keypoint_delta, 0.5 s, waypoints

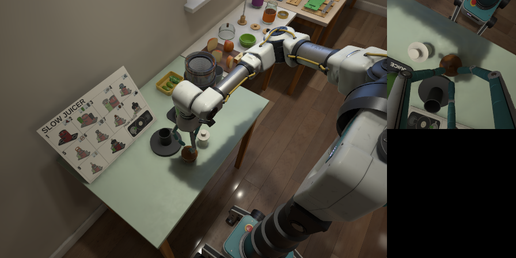R -20 867 521, 0 100 0, -66 0 -76, 31, tips 0 -22 200, 19 11 199, -19 11 199. Base. Camera 990, 0 82 57, 100 0 0

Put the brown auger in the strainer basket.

R500539502503500504497500497t500501500i499500500m501499500 B500500500
